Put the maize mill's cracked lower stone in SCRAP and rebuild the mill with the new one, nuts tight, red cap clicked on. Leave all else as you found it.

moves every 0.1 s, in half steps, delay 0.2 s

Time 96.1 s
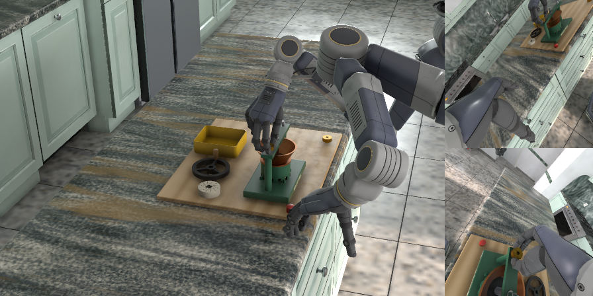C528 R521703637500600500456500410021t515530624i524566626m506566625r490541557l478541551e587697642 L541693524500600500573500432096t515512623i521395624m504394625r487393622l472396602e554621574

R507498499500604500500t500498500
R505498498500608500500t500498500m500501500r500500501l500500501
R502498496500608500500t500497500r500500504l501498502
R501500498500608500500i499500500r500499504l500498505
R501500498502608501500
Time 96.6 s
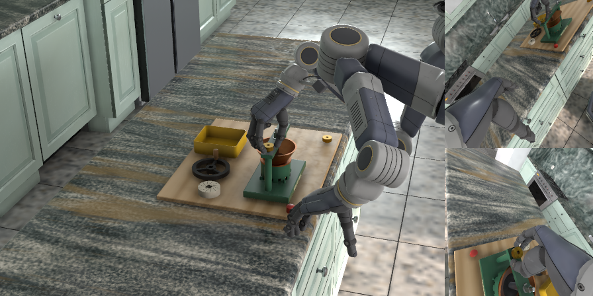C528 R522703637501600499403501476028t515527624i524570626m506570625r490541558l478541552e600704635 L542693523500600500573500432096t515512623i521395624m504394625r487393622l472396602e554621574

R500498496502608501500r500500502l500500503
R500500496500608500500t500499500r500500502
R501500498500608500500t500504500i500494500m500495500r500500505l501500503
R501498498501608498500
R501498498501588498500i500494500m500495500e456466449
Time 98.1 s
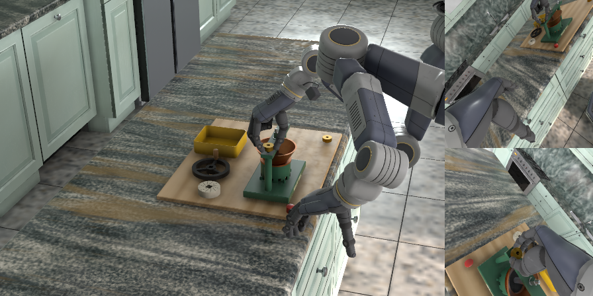C528 R521703638500600501406501467019t519531624i524566626m505562624r491540561l479540555e599704635 L541693523500600500573500432096t515512623i521395624m504394625r487393622l472396602e554621574

R507498494498390499500t502502500i500497499m501500500r500500501l500500501
R506498496498410499500t504499501i500500499m499501501
R507498499501490498500t502498500i500501500m499502500
R507500499501570498500t500497500i500503500m500503500
R507500499500604500500i500503500m500503499
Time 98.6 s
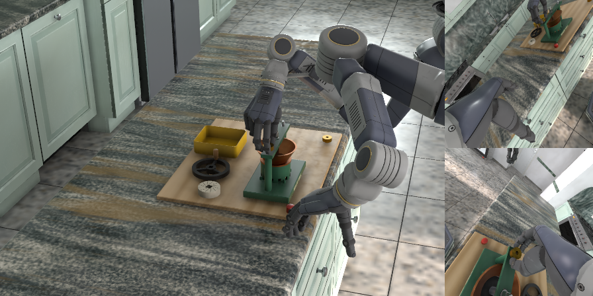C528 R521703638500600500450500413023t518528624i524567625m505565625r491540561l479539555e588697641 L541693523500600500573500432096t515512623i521395624m504394625r487393622l472396602e554621574

R505498498500608500500
R503498499500608500500
R501500498500608500500t497504500i500495500m501502501r499500505l500500504
R501500498500608500500
R501498498500586500500i500499500
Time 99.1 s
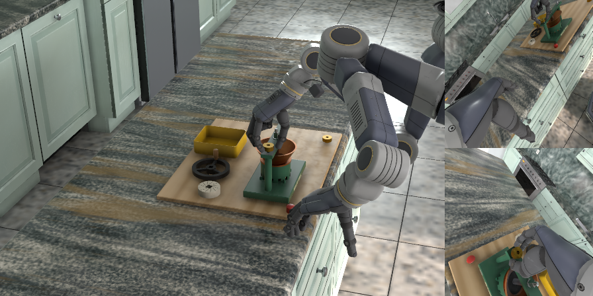C528 R522703637501600500400501497027t517527624i524569626m505569625r491540562l479539556e603705633 L542693523500600500573500432096t515512623i521395624m504394625r487393622l472396602e554621574

R503498499500506500500i499499499m501498499r500501501
R502500501500430500500t501508498i499496499m500495499r500501498l500500498
R502500505500398500500t501513496i499493498m500493498r500500497l501500497
R502500505500390500500r500500497
R501498503499390502500t499512496i499492498m500493498r500500497l501501498
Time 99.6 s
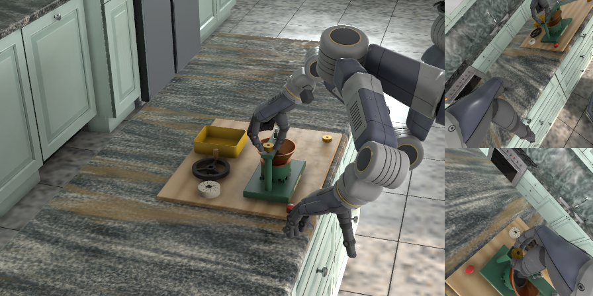C528 R522703637501600500401501487020t516532624i524566625m506568625r490540564l479539557e601705634 L542693523500600500573500432096t515512623i521395624m504394625r487393622l472396602e554621574

R501498503499392502500t498508498i499495499m500496499l500500499
R498498504500392500500t497502500i500499500m500499500r500500501l500500501
R498496506498412499500t496498500i500502500m500502500
R498496506497490501500t494496500i500505500m500503500
R499498502500556500500t495497500i500504500m500503500
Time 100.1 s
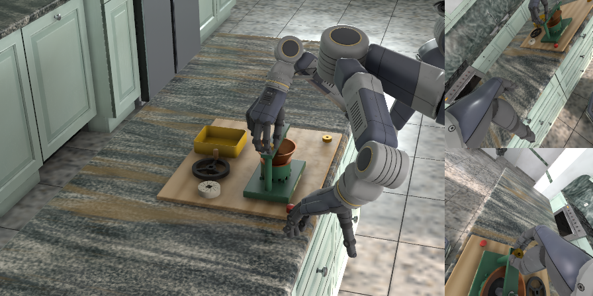C528 R522703637501600501456501410019t522532624i523565625m506567625r490540563l479540557e587697643 L542693523500600500573500432096t515512623i521395624m504394625r487393622l472396602e554621574

R503498499500556500500m500501500
R505498498500530500500m500499500
R503500497500512500500m500499500
hold
Rt500499500
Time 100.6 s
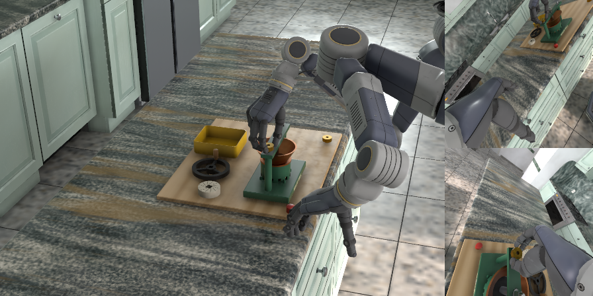C528 R522703637500600500428500430025t518529624i523569625m506569625r490540563l479540557e593701640 L542693523500600500573500432096t515512623i521395624m504394625r487393622l472396602e554621574

Rt497497501i500497501m501496501r500500503l500499503
hold
Ri500496500m500495500
Rt500502499i500499499m500499499
Rt501508498i500497499m500497498r500500499l501501499
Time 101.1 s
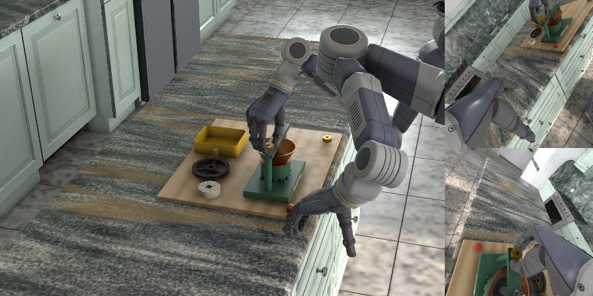C528 R521703637500600500428500430026t515526625i523566626m506566626r490540566l478539560e593701640 L541693523500600500573500432096t515512623i521395624m504394625r487393622l472396602e554621574

Rt501513497i499494499m500495498r500500497l501500497
R504498502t501512497i499494499m500494498l501500497
Rt500508498m500495498r500500497l501500497
Rm500494498r500500497l501500497
hold
R503496499r500500497l500500498
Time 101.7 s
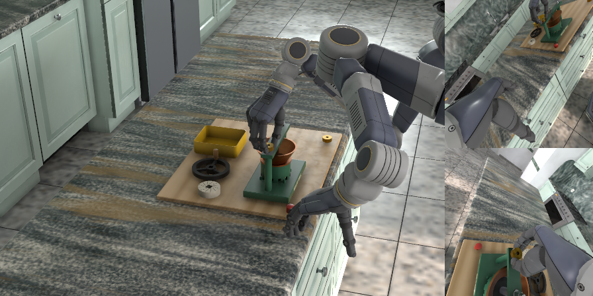C528 R521703637500600500428500430021t515530624i523566626m507565625r490540562l479539556e593701640 L541693523500600500573500432096t515512623i521395624m504394625r487393622l472396602e554621574

R503494499
R504490500t501508498r500501497l500501498
R504488500t501510498i499494498
R503488499t501511497i499493498m499493497l500501498
R503490499t501513496i499492497m499493497r499501499
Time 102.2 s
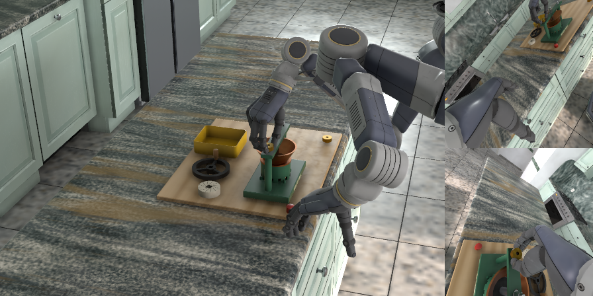C528 R521703637501600500428500430021t515530624i523566626m507565625r490540558l479540553e593700640 L541693524500600500573500432096t515512623i521395624m504394625r487393622l472396602e554621574

R504496502t501511497i500494498m500495498r499501499l500501499
Rt501509498i500495499m500496499
Rt501508498r500501499l500501499
R503498499
R503492499r500502499
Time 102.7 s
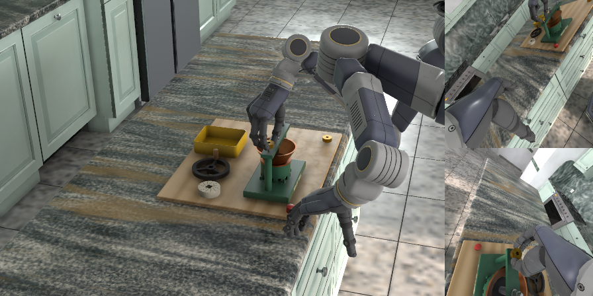C528 R521701637500600500428500430020t515530624i524565625m506565625r490541557l478541551e592700640 L541693523500600500573500432096t515512623i521395624m504394625r487393622l472396602e554621574

R506486502500502500500
R511480509500512500500
R516474519500524500500
R526476532500538500500
R538480544500550500500t501509497
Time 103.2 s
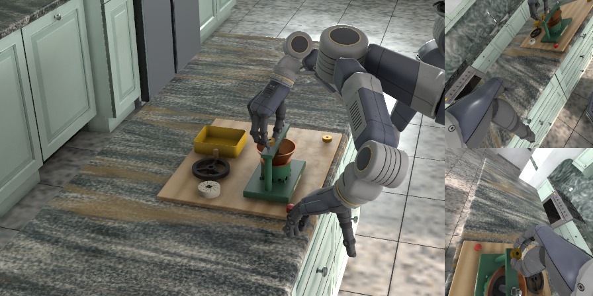C528 R523698639501600500424500435020t515530624i524565625m506565625r490543556l478542551e592700640 L541693523500600500573500432096t515512623i521395624m504394625r487393622l472396602e554621574

R547488554500558500500t501511497i498494498m500494498
R551498560500562500500t501513497i498493498
R553512565501560498500i499492498
R554528568501556498500t501513496
R556544568502548501500
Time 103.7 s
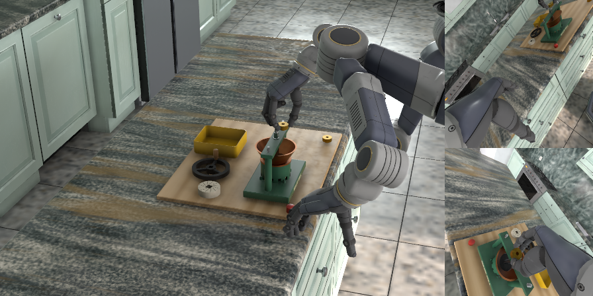C528 R534695653500600499402500482020t515530624i523565625m506564625r490543556l478542551e602705640 L542693523500600500573500432096t515512623i521395624m504394625r487393622l472396602e554621574

R556554568502540501500t501511497i499494498m500495498
R553562565500534500500t501508498i499495498m500496498
R551568560500526500500
R545576553501518498500
R539582548503512499500
